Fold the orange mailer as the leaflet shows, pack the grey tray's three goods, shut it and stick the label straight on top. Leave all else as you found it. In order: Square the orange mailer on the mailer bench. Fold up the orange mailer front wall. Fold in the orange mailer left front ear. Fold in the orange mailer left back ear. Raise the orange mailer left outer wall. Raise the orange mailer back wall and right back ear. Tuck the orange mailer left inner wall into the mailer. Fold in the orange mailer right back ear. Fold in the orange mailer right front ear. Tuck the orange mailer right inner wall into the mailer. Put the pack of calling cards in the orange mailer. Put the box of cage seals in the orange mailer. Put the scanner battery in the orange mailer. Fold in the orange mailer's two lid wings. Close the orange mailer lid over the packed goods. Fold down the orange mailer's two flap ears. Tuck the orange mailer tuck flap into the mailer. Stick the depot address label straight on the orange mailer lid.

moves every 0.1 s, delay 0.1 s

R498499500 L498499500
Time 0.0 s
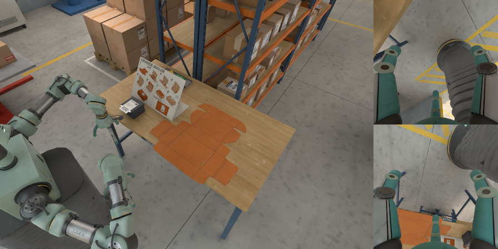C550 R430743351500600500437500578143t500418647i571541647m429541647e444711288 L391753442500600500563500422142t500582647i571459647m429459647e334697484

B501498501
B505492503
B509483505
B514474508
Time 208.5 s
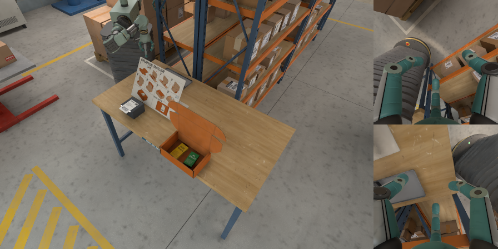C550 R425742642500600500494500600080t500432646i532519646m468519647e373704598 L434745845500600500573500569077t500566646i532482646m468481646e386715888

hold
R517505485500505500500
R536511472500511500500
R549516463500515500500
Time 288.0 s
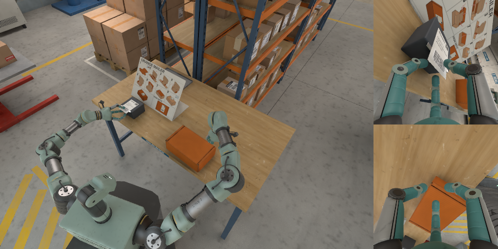C550 R545747421514598515435520427041t500472647i525514647m475514647e543697342 L395773504578533553522406527037t500527647i523487647m477486647e315753411

Lt500495500i495503500m504503500
L501497499
L501497499t500495500i495503500m504503500
L501496499t500495500i495503499m504502500
Lt500495500i495503499m504502500
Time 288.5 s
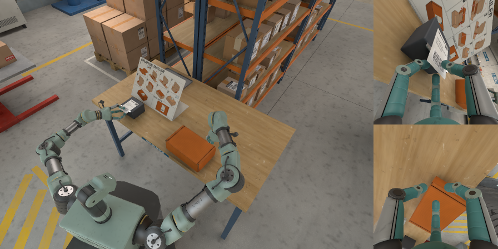C550 R545747421514598515435520427041t500472647i525514647m475514647e543697342 L395772504578533553522406527026t500521647i518489647m481489647e315753411

L501497500t500495500i495503500m504502500
Lt500495500i496503500m505502500
L501497499501500500500t500495500i496503500m505502500
L500496499t500495500i495503500m505503500
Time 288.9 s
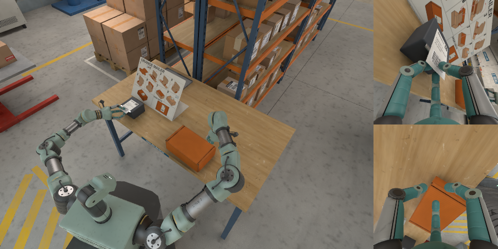C550 R545747421514598515435520427041t500472647i525514647m475514647e543697342 L396772505578533553522406527014t500515647i513493647m486492647e316753411

Lt500495500i495502500m504503500
L500497499t500495500i495503500m505503500
L501497499t500499500i495503500m505503500
Li495503499m505504499
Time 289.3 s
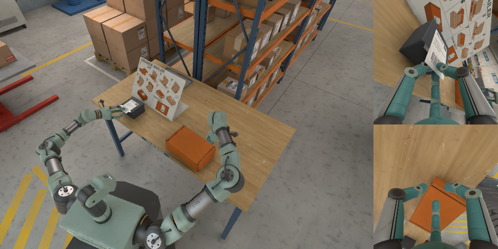C550 R545747421514598515435520427041t500472647i525514647m475514647e543697342 L396771505578533553522406526004t500510647i508495647m491494647e316753411

Lt500497499i498502499m502502499
Lt500491496i492505495m508505495
Lt500487494i486508491m513508491
Lt500485492i483510487m516510488
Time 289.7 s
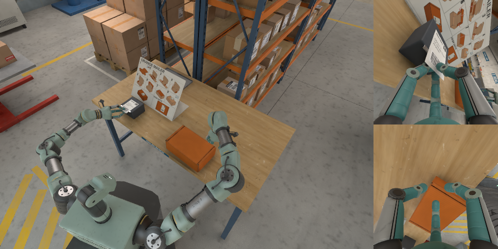C550 R545747421514598515435520427041t500472647i525514647m475514647e543697342 L396771505578533553522406526000t500509647i506497647m493495647e316752411

hold
L500499499i484509488
hold
hold
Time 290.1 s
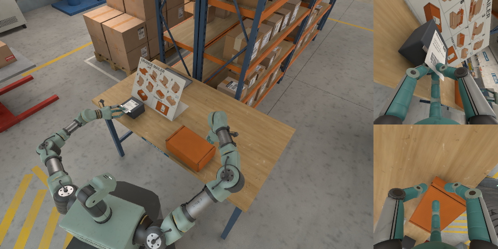C550 R545747421514598515435520427041t500472647i525514647m475514647e543697342 L396771505578533553522406526000t500508647i505497646m494496646e316752411

L496497494
L492494489
L486490481
L480483475i485509489
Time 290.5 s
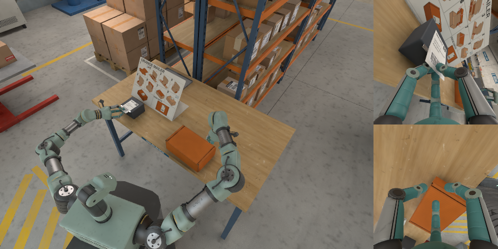C550 R546748422513598515434520427041t500472647i525514647m475514647e543697342 L396771504578533553522406526000t500509647i505497646m494496646e315752411

L479476473
L480470474
L483465477
L485461480
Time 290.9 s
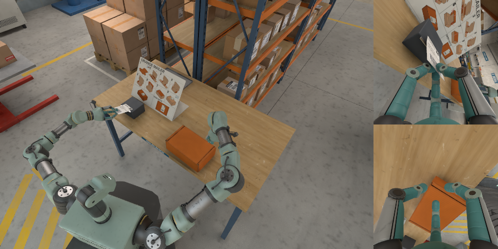C550 R545747421514598515435520427041t500472647i525514647m475514647e543697342 L387763495578533553522406526000t500509647i505498646m494497646e305748403

L487458482
L489459484
L493471489
hold
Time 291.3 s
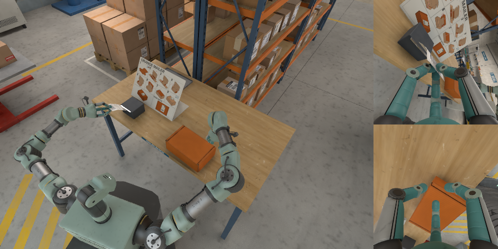C550 R545747421514598515435520427041t500472647i525514647m475514647e543697342 L382748488578533553522406526000t500509647i505498646m494497646e300742398

hold
hold
hold
hold
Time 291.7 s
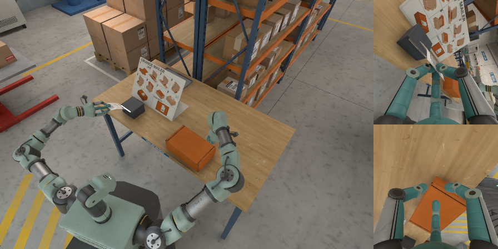C550 R545747421514598515435520427041t500472647i525514647m475514647e543697342 L381746488578533553522406526000t500509647i505498646m494497646e300741397

L501498498
L503497498
L507495499500501500500
L511493499
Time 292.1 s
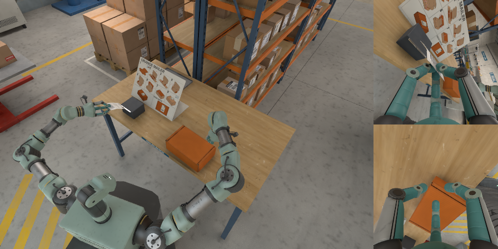C550 R545747421514598515435520427041t500472647i525514647m475514647e543697342 L381746488578533553522406526000t500509647i505498646m494497646e300741397

L515491499500502500500
Re499501504 L518490498500503500500e509494511
L521488497500504500500e511493512
L523486497500504500500e512491512
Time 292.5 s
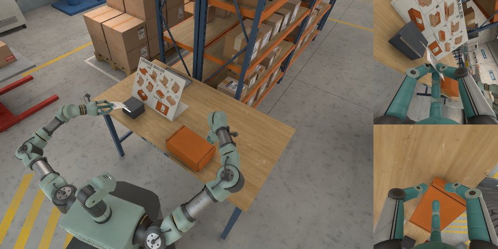C550 R545747421514598515435520427041t500472647i525514647m475514647e543697342 L387743487580533550523406525000t500509647i505498646m494497646e302740400

L526485497500504500500e513490513
L527484497500503500500e513489513
L528484496500503500500e514486513
L528483495500504500500e514485512
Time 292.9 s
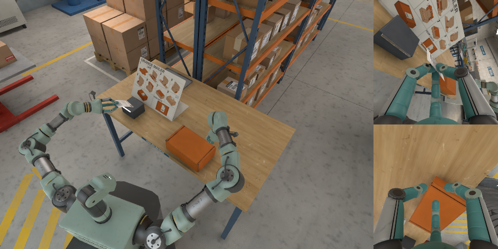C550 R545747421514598515435520427041t500472647i525514647m475514647e543697342 L397738487582533547524406524000t500509647i505498646m494497646e306736404

L528483495500504500500e515482512
L528482495500504500500e516480512
L529482494501503500500e516478511
L529482493500503500500e516478510
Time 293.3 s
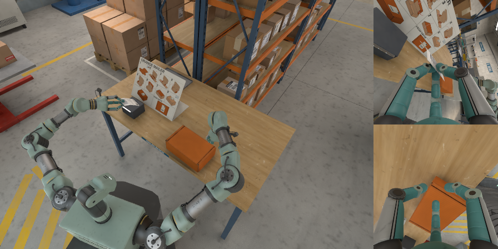C550 R545747421514598515435520427041t500472647i525514647m475514647e543697342 L407732485584533542525406523000t500509647i505498646m494497646e311730408

L529482493500503500500e517475509
L529482493500503500500e518470507
L529482493e519467505
L530481492500502500500e521463503
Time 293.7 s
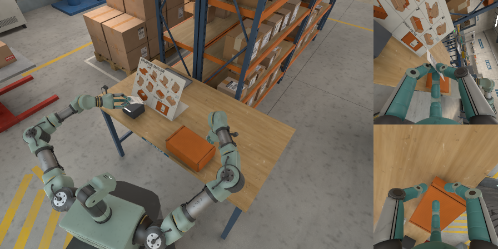C550 R545747421514598515435520427041t500472647i525514647m475514647e543697342 L418726483586533539526406522000t500509647i505498646m494497646e317720411

L532480491500502500500e524462503
L533479491e527459501
L533480491e529459499
L531481491e530461497
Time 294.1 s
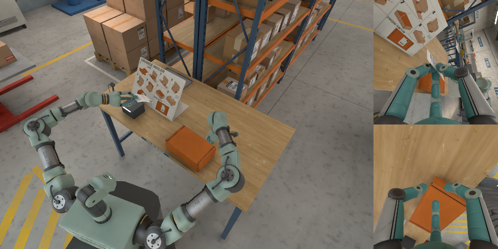C550 R545747421514598515435520427041t500472647i525514647m475514647e543696342 L430720480587533537526406522000t500509647i505498646m494497646e324706411

L529483491e530464496
L528485491e530467495
L527487492e531470495
L526489492500499500500e531473495
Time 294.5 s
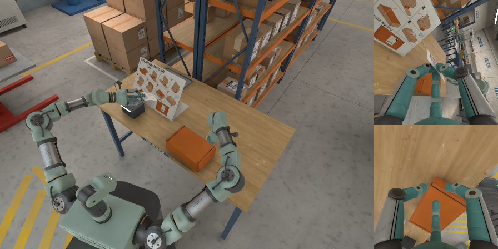C550 R545747421513598515435520427041t500472647i525514647m475514647e543697342 L441714477587533537527406522000t500509647i505498646m494497646e335692409

L526489491500498500500e531475494
L527490490e531477494
L527491490500498500500e531479494
L527493490500497500500e531482494
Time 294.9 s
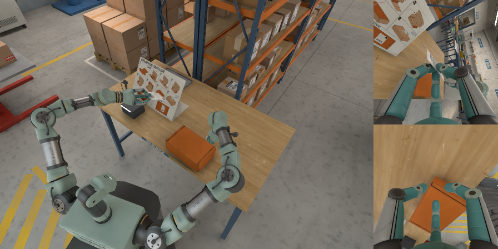C550 R545747421513598515435520427041t500472647i525514647m475514647e543697342 L449711474586533539526406522000t500509647i505498646m494497646e345681405

L527495490500497499500e530484494
L527497489500497499500e530487495
L526498489500497500500e528490496
R499499499 L526499489500497500500e526493498
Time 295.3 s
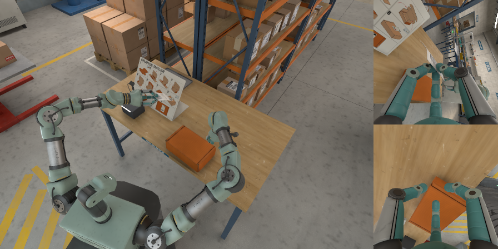C550 R546747421513598515435520427041t500472647i525514647m475514647e543697342 L461709471584533542525406523000t500509647i505498646m494497646e356675402

L526501488500497500500e523497501
L526502487500496499500e518503506
L526505486500496499500e512512514
L525507486500497500500e507520521
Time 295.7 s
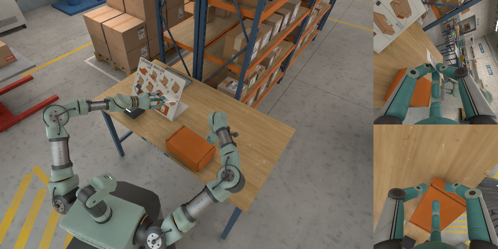C550 R546747421513598515435520427041t500472647i525514647m475514647e543697342 L471710466583533546524406524000t500509647i505498646m494497646e363673402

L521508487500498500500e504526525
L519508487500498500500e504529526
L518507486500498500500e506531526
L519508485500498500500e509532525
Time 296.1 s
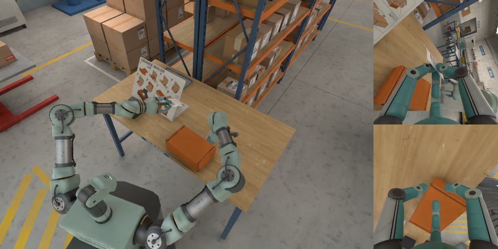C550 R546748421513598515434520427041t500472647i525514647m475514647e543697342 L478713462581533548524406525000t500509647i505498646m494497646e365681409

L520510483500498499500e514533524
L522513481500497499500e518534522
L523514479e522534521
L523516477500498500500e525535519
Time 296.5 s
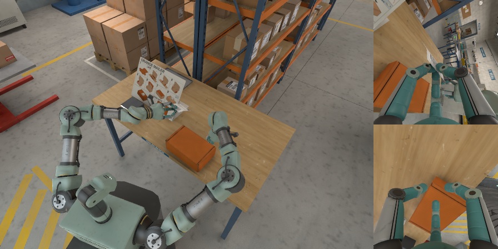C550 R546747421513598515434520427041t500472647i525514647m475514647e544697342 L487718456579533551523406526000t500509647i505498646m494497646e369692418

L522517475e526533516
L521519474500499500500e527535514
L519519474500499499500e527534512
L517520473e526534510
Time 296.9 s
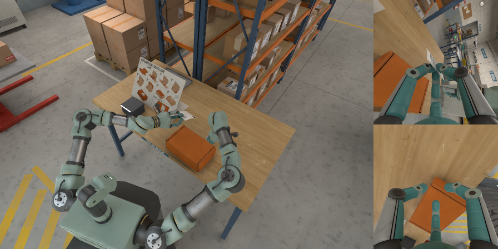C550 R546748421513598515435520427041t500472647i525514647m475514647e544697342 L495725447579534552523406526000t500509647i505498646m494497646e378703423

L515520472e526531507
L514520472e525530505
L512520473e523530504
L510519474500501500500e520528503
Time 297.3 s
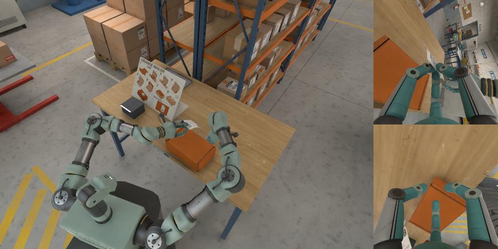C550 R546748421513598515434520427041t500472647i525514647m475514647e544697342 L501732438578533553522406526000t500509647i505498646m494497646e387714426

L507518475e517526502
L506515477500502500500e514522501
L504513480e513519500
L503510484e510516500
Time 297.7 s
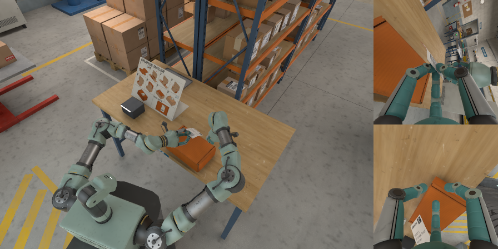C550 R546747421513598515434520427041t500472647i525514647m475514647e543697342 L505739428579533551523406526000t500509647i505498646m494497646e394724427

L501508488e507512500
L500504491500501500500e504508500
L499501495
L499499498
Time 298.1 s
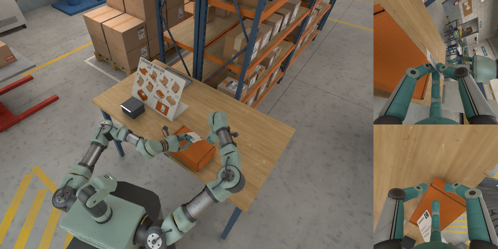C550 R546747421513598515434520427041t500472647i525514647m475514647e543697342 L505743424580533551523406526000t500509647i505498646m494497646e397728427

hold
hold
hold
hold
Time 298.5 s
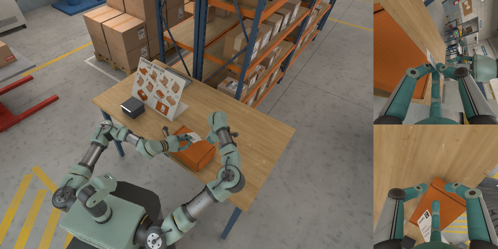C550 R546747421513598515435520427041t500472647i525514647m475514647e543697342 L506743424580533550523406526000t500509647i505498646m494497646e397728427

hold
L497498500
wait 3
L499500499
L499510500500498499500
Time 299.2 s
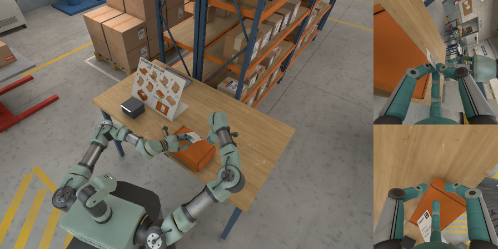C550 R546747421513598515434520427041t500472647i525514647m475514647e543697342 L505743424580533550523406526000t500509647i505498646m494497646e396728427

R495499501 L500521500499497498500
R479501509498500502500 L501529501498496498500
R460504518495500504500 L501530501498496498500
R448505525492500506500 L499526500
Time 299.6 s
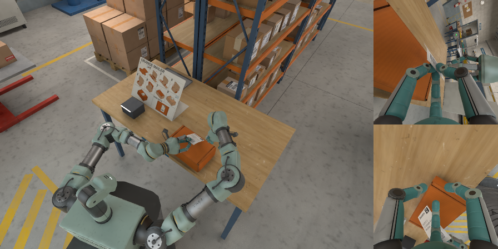C550 R544748422513598515434519427041t500472647i525514647m475514647e543697343 L506749424579533552521406528000t500509647i505498646m494497646e398734427

R444507527492499507500 L497521499
R446513527493500506500 L497517497
R452519524495500505500 L497515496
R467521516497500503500 L497514495
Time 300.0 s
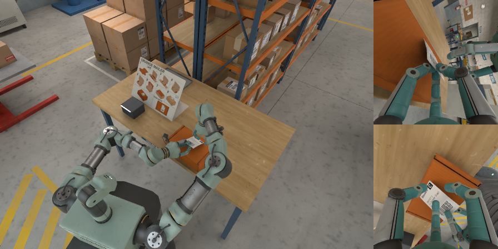C550 R524751432505600505434507426041t500472647i525514647m475514647e531697359 L505758425578532554519406529000t500509647i505498646m494497646e398741427

R484519506498500502500 L497512496
R494517498498500502500 L497508497
R497516496498500502500
R498514497
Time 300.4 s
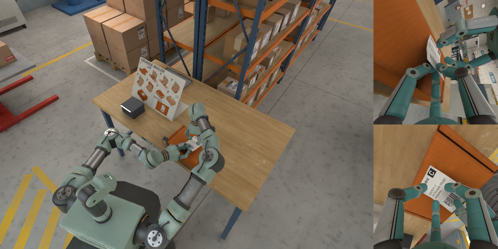C550 R516759436501600501433502426041t500472647i525514647m475514647e527702366 L505763423578532554519406529000t500509647i505498646m494497646e398745427

R498512498 L499498499
R499511499
R499509498
R499508498
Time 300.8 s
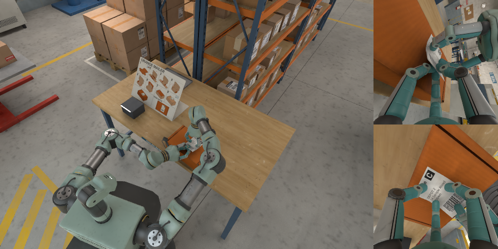C550 R516764436500600500433500425041t500472647i525514647m476515647e529704366 L505764423578533554519406529000t500508647i505497646m494496646e398745427

hold
hold
Ri499500501
hold
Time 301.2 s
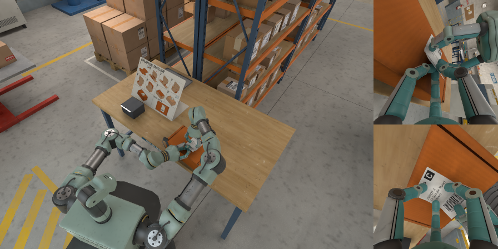C550 R515764435500600500433500425041t500472647i525514646m476514646e529705366 L505764423578533554520406529000t500508647i505496646m494495646e398745427

Lt500503499i499500500m501500500
Rm499500501 Lt500505499i500501500m500501500
Li500501500m500501500
Lt500505499m501501499
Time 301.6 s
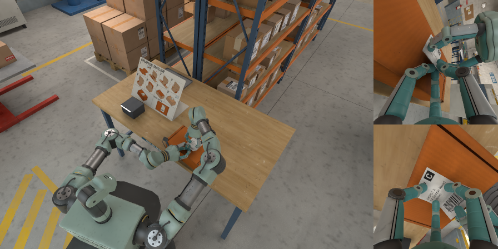C550 R515765435500600500433500426041t500472647i525514646m475514646e529705366 L505763423578533554519406529003t500511646i506494647m493494647e398745427

Lt500505499
Lt500505499
Lt500507501
Rt500499500 Lt500509502i498501499
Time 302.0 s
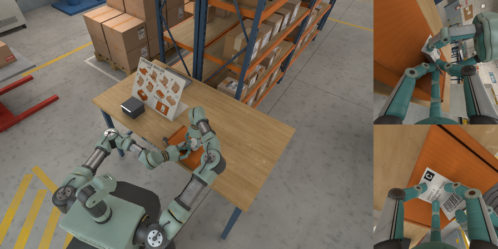C550 R515765435500600500433500425041t500472647i524514647m475514647e529705366 L505763423578532554519406529007t500518645i507495647m493495646e398745427

hold
hold
Lt500501500
hold
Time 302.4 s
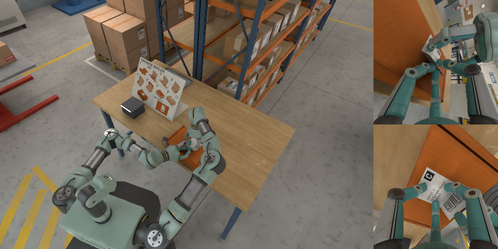C550 R515765435500600500433500425041t500471646i524514647m476514647e529705366 L505763423578532554519406529012t500526647i507495647m493495646e398745427

hold
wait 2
L500499500
Ri500501501
hold
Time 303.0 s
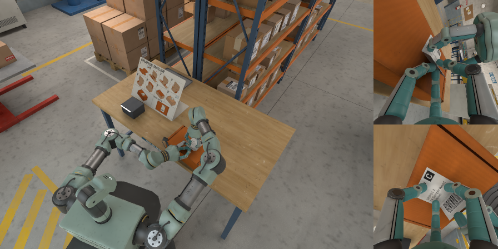C550 R515765435500600500433500425041t500471646i524514647m476514647e529705366 L505763423578532554519406529013t500526647i507495647m493495646e398745427

hold
L497499497
L494498494
L490498490
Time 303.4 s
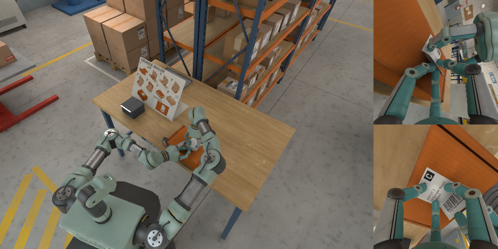C550 R515765435500600500433500425041t500471646i524514647m476514647e529705366 L505763423578532554519406529013t500526647i507495647m493495646e398745427

L488497486
L484497482
L481497481499500501500
L477495488495500504500
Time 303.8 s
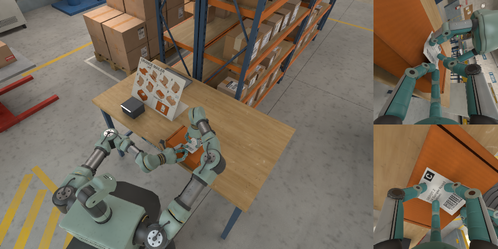C550 R515765435500600500433500425041t500471647i524514647m475514647e529705366 L501763419578532554519406529013t500526647i507495647m493495646e397746427

Ri500501500 L474491499490500509500
L467487513487500511500
L460485522487500512500
Rt500501500 L455484529487500511500
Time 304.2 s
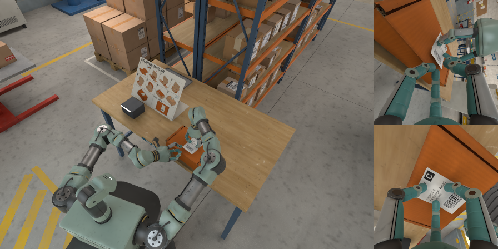C550 R515765435500600500433500425041t500471646i525514646m476514647e529705366 L491761417575544550527412538013t500526647i507495647m493495646e391739429

L453483531488500511500e446476502
L453483532488500510500e446481499
Ri500501501 L456484529488500510500
L471489519
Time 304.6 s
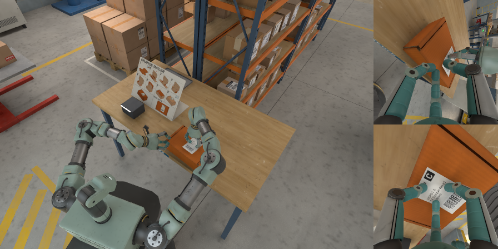C550 R515765435500600500433500425041t500472646i525514646m476514646e529705366 L474756429567561542539423551013t500526647i507495647m493495646e371728430

Rm498500501 L487494508496500503500
hold
Rt500499500i499501501 L500499500
hold
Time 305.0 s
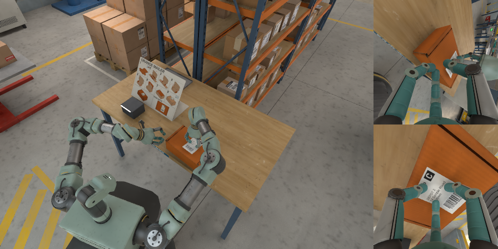C550 R515765435500600500433500425041t500472646i525514647m476514647e529705366 L467753434563568537543429556013t500526647i507495647m493496646e363725430

Lt500495500i511495500m489494501
R498503497503500497500 Lt500503500i519490500m482490501
R495502494506500495500m498500501 Lt500513500i525487500m476487500
R492502490 Lt500522500i525486500m476486500
